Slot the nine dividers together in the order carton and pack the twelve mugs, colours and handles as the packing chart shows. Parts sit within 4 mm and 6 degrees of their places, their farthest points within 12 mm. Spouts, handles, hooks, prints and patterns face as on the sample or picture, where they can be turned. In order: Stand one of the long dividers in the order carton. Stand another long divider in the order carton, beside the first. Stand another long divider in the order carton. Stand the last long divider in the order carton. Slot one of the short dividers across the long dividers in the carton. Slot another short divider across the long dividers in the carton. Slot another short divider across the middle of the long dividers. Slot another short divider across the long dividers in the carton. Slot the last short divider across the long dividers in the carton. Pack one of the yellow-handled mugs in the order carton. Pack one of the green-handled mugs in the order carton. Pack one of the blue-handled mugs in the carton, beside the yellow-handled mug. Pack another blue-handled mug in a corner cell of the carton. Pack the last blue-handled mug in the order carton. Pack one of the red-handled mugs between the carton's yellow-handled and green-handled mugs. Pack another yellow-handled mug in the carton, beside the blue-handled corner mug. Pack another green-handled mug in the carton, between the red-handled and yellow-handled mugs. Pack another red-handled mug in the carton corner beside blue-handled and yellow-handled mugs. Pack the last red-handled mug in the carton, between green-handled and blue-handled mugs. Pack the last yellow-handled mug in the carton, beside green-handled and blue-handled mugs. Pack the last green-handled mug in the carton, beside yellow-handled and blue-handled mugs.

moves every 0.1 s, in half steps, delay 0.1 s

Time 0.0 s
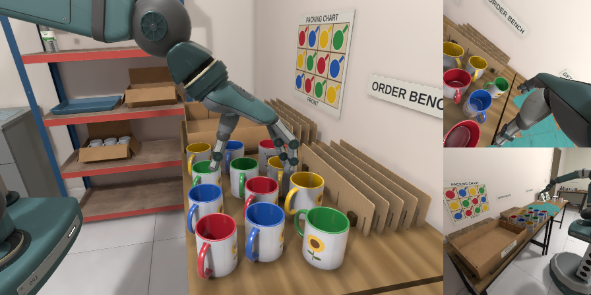C525 R510554344500600499600500498096t515488623i521606624m504606625e394487344

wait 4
Re503492500
hold
R500502500e503484500
Re503482500
Re504482501
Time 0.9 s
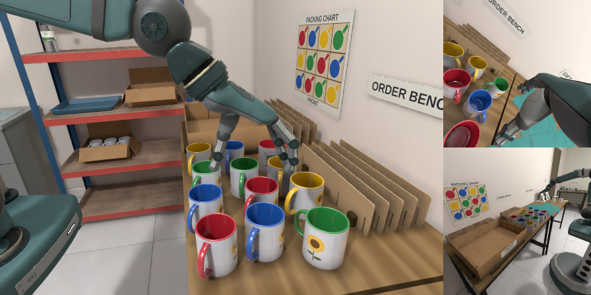C525 R510554344500600499600500498096t515488623i521606624m504606625e394485344

Re504482501
Re506480499
Re506476499
Re507474500
Re507474500
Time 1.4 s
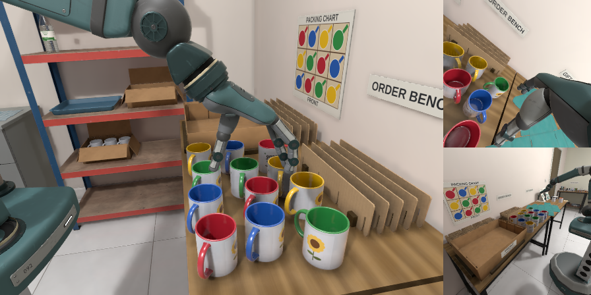C525 R510554344500600499600500498096t515488623i521606624m504606625e396478344

Re508472499
Re510470500
Re513468500
R500502500e513468500
Re513466500
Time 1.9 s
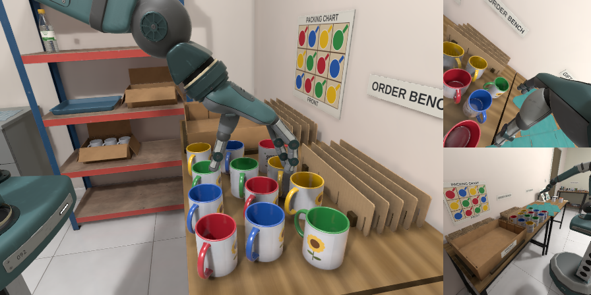C525 R510554344500600499600500498096t515488623i521606624m504606625e398471344

Re516464499
Re518462499
Re518462499
Re520464500
Re520464500
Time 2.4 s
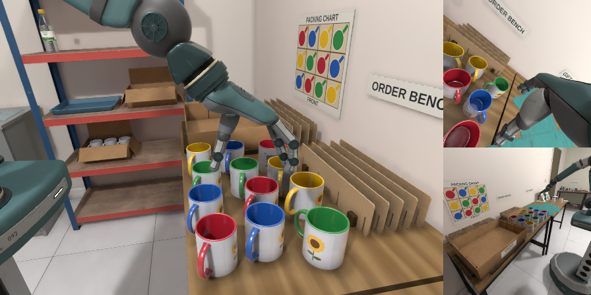C525 R510554344500600499600500498096t515488623i521606624m504606625e404459344

Re521464498
Re523464499
Re523466499
Re523468499
Re524468498
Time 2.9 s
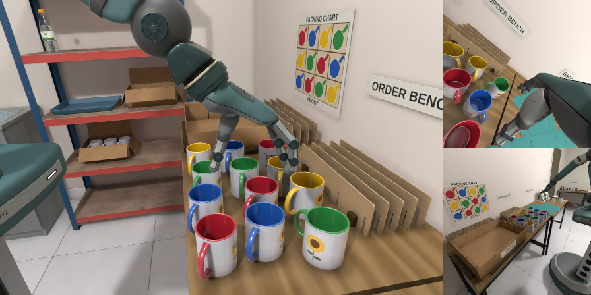C525 R510554344500600499600500498096t515488623i521606624m504606625e410450343

Re526468499
Re526468499
Re526470499
Re526470499
Re528472499
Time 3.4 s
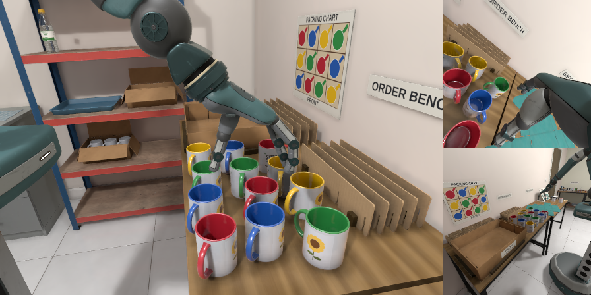C525 R510554344500600499600500498096t515488623i521606624m504606625e417441343

Re528472499
Re528472499
Re528474499
Re528474499
Re530476500
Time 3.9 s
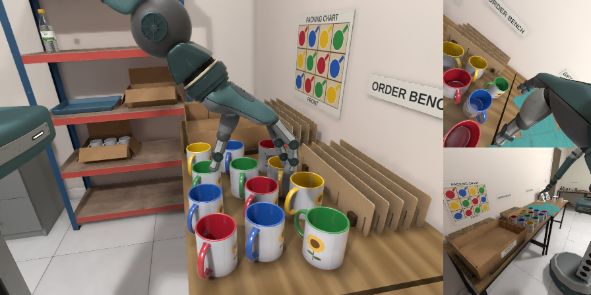C525 R510554344500600499600500498096t515488623i521606624m504606625e423435343

Re531476498
Re531476498
Re531478498
Re531480498
Re530480500
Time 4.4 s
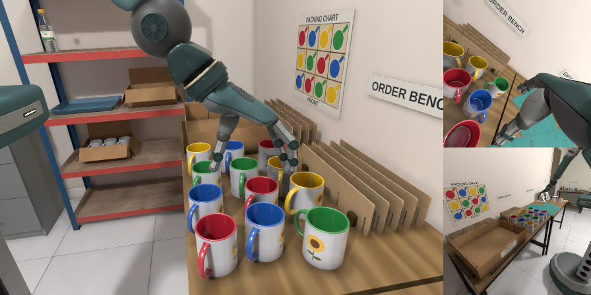C525 R510554344500600499600500498096t515488623i521606624m504606625e433428343

Re528482499
Re528484499
Re528484499
Re528484499
Re528484499
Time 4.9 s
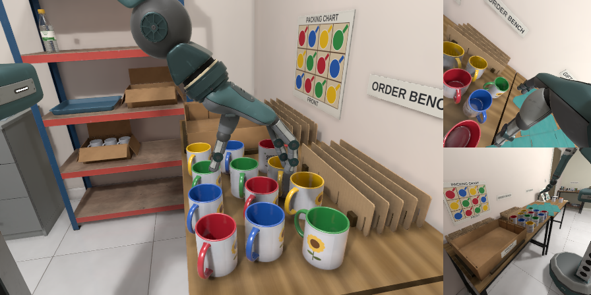C525 R510554344500600499600500498096t515488623i521606624m504606625e440424343

Re526486499
Re521490498
Re516492499
R500498500e516492499
Re514492498
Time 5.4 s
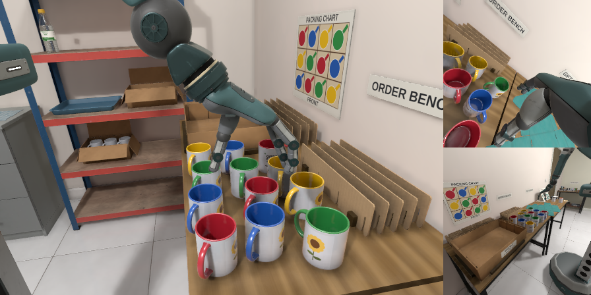C525 R510554344500600499600500498096t515488623i521606624m504606625e447420342

Re513492500
R500498500e510494500
Re508494499
hold
Re506496499
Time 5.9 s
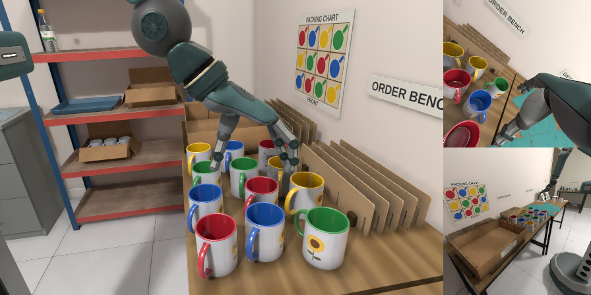C525 R510554344500600499600500498096t515488623i521606624m504606625e449419342

hold
Re506496499
hold
hold
hold
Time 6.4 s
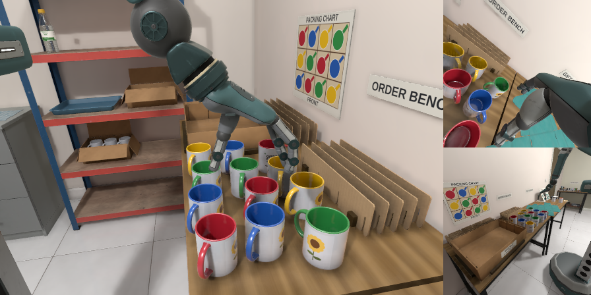C525 R510554344500600499600500498096t515488623i521606624m504606625e451419342

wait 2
R500500500e506498499
Re510498500
Re514496498
Re516496499
Re518494499
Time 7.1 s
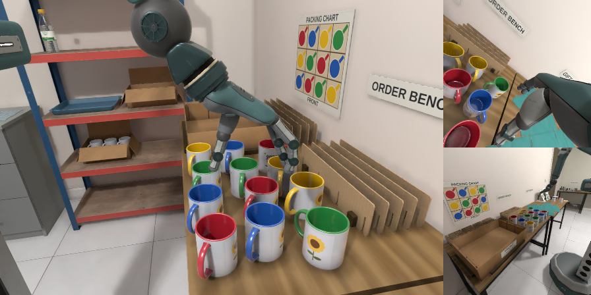C525 R510554344500600499600500498096t515488623i521606624m504606625e453418342

R498502499e521496498
Re521496498
Re521496498
Re520494500
R500500500e518494499
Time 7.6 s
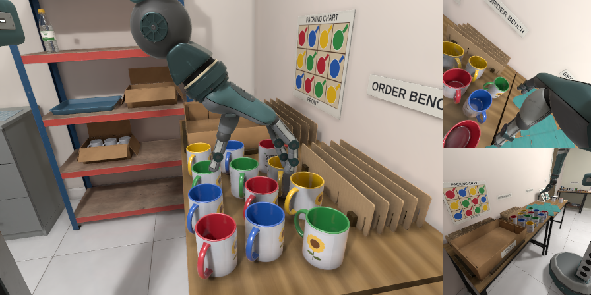C525 R510554344500600499600500498096t515488623i521606624m504606625e458417342

Re517496500
Re513496500
R500498500e510496500
Re507496500
hold
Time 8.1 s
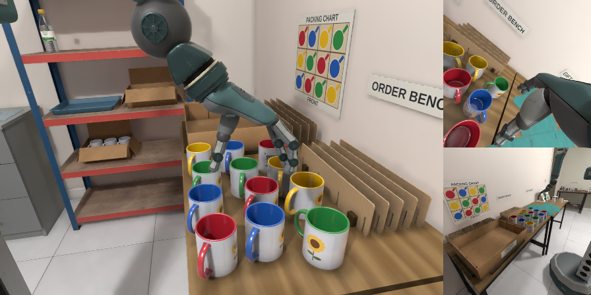C525 R510554344500600499600500498096t515488623i521606624m504606625e463415342

hold
hold
hold
hold
R496500492500502500500t500510501i500490501m500489500
R490504480500504500500t500512501i500488501m500488500
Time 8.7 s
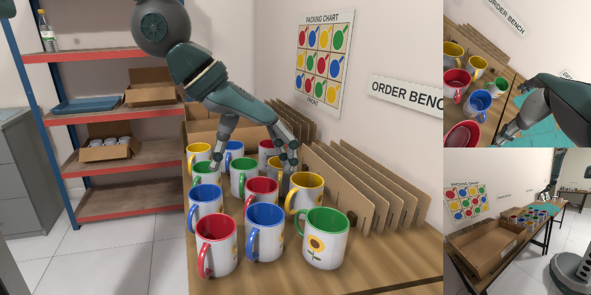C525 R510554344500600499600500498096t515488623i521605624m504606625e463415342

R477512458500510500500t500513501i500487501m500488500
R462520434500516500500t500512500i500489500m500488500
R449528418500520500500t500512500i500489500m500488500
R441530412500524500500t500512500i500490500m500488500
R434530414500524500500t500512500i500489500m500488500
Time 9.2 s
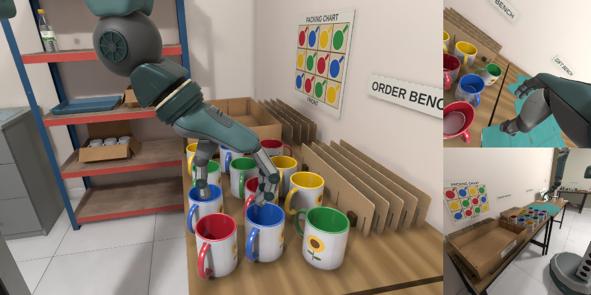C525 R499560326500600500598500482059t515510624i521583626m504584625e463420329

R431530419500524500500t500511500i500488500m500488500
R428530422500524500500t500509500i500488500m500488500
R425532427500524500500t500509500i500487500m500488500
R423530433500524500500t500509500i500494500m500495500
R422530440500522500500t500509500i500494500m500494500
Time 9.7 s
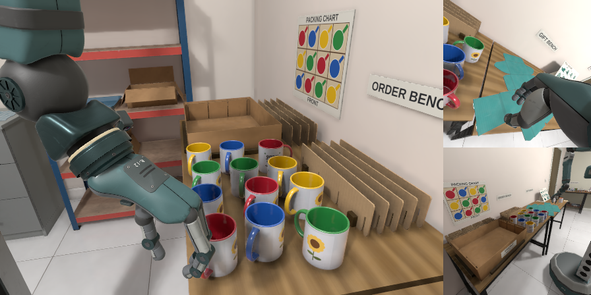C525 R482568308500600500593500462029t515523625i521567626m504567626e461426315

R426528448499520502500t500504500
R435524457499518502500t500502499i500496499m500498499
R456516472498514499500t501511497i500492497m500495498
R476508485t500501500i500500499m500499500
R489502494i500502501m500500501
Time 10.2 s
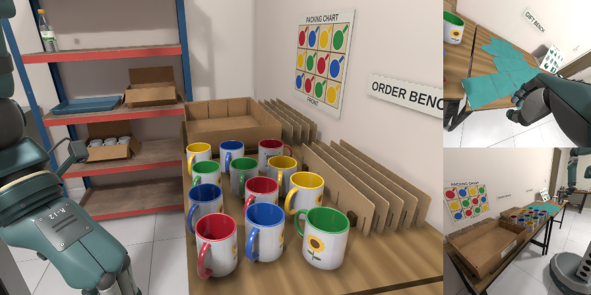C525 R466574297501600500585499447012t516534623i521559624m504562624e456435300

R497500498m500502501
hold
hold
hold
B494500506
B483500516
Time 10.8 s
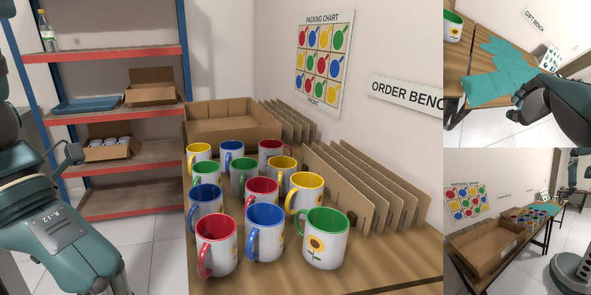C525 R465574297500600499585499447018t515530624i521563626m504563625e455435299

B471499528
B460499538
R496498502 B451498546
B444497553
B439497558
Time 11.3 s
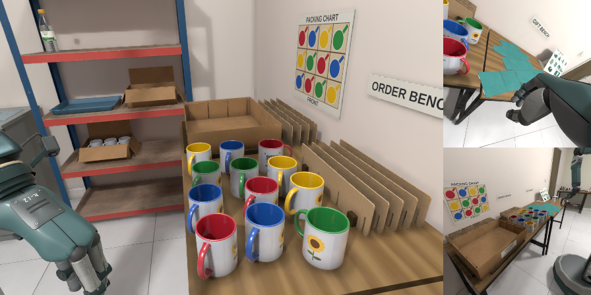C525 R453574308500600499590499457018t515530624i521563626m504563625e443435308

B436496559
B435496561
R500500500 B437496559
B441497554
B448497549
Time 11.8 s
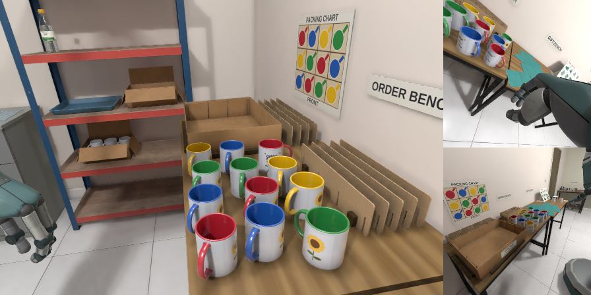C525 R422574326501600499598499481018t515530624i521563626m504563625e409435325

B456498542
B465498532
B476499521
R503502500 B488499510
R504502498 B498499504
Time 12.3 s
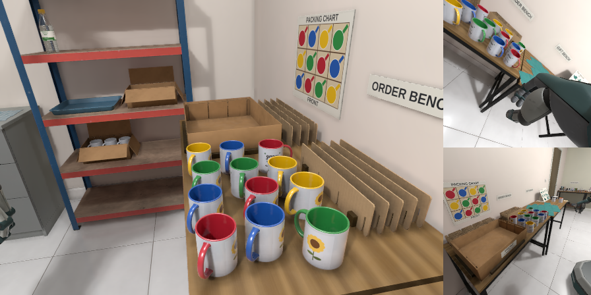C525 R404574331501600499600499494018t515530624i521563626m504563625e394436328

B506499505
B512499509
B517500514
B522500519
B527500522
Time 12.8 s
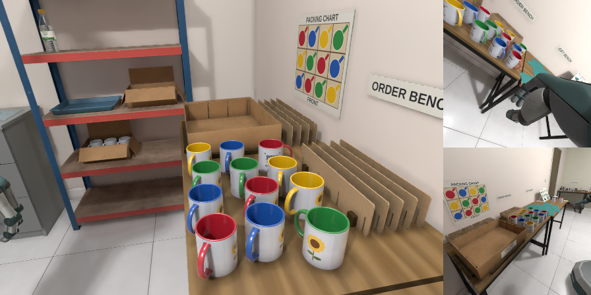C525 R408574335501600499600499495018t515530624i521563626m504563625e398435332

R502500501 B532500525
B537501528
B542501532
B546501534
B550502536
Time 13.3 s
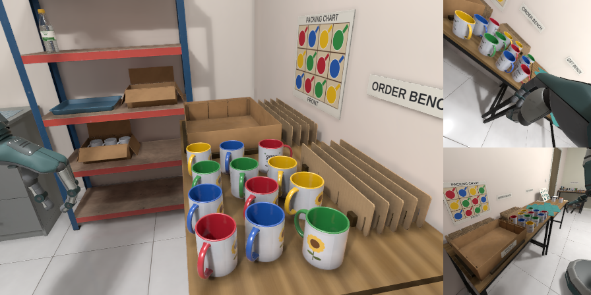C525 R425574356501600499600499505018t515530624i521563626m504563625e417435355

B555502539
B559502540
R500500503 B561503542
B564503545
B566504545
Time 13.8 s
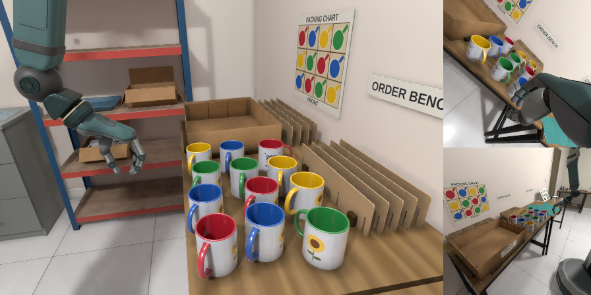C525 R446574391501600500598499520018t515530624i521563626m504563625e439435390

B569504546
B571504545
B573504545
B573504546
B573504546
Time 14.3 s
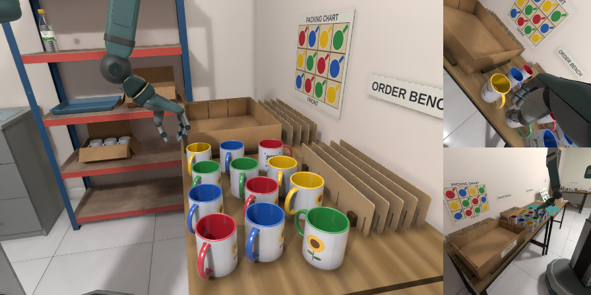C525 R465574437501600500593499537018t515530624i521563626m504563625e459435435

B573504546
B573504546
B573504545
B572504545
B570503544
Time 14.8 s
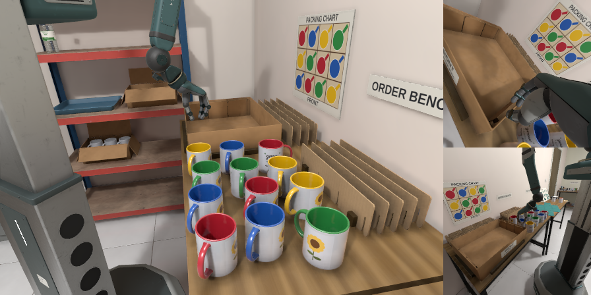C525 R475574483501600500585499552018t515530624i521563626m504563625e468435475

B568503542
B566503542
B563503541
B560503538
B557503536
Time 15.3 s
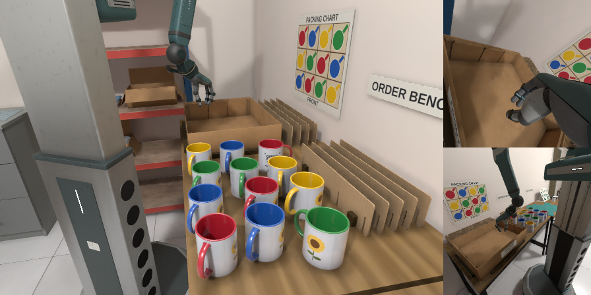C525 R477574531501600500576499566018t515530624i521563626m504563625e472435521

B553502533
B549502530
B545502527
B541502524
B536501520
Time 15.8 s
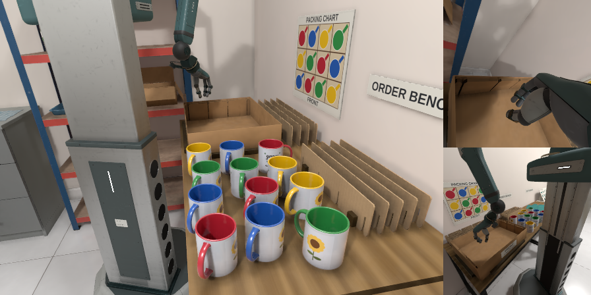C525 R473574568501600500566499575018t515530624i521563626m504563625e470435558

B531501517
R501500498 B526501514
R501500498 B520501510
B515501507
B510501505
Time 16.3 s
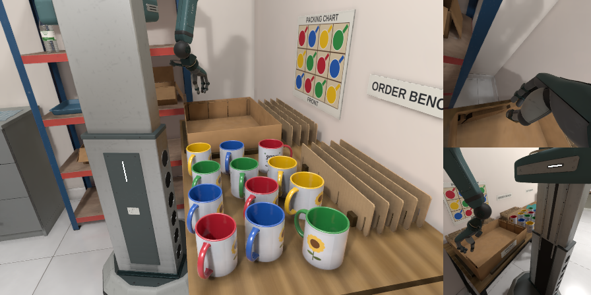C525 R470574588501600500561499579018t515530624i521563626m504563625e467435578

hold
hold
hold
hold
hold
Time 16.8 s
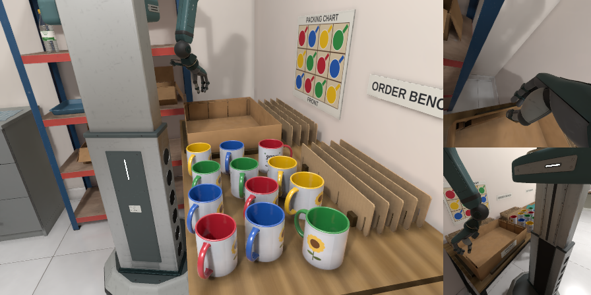C525 R470574590501600500560499580018t515530624i521563626m504563625e466435580

hold
hold
hold
hold
R506500499500502500500 B500500500
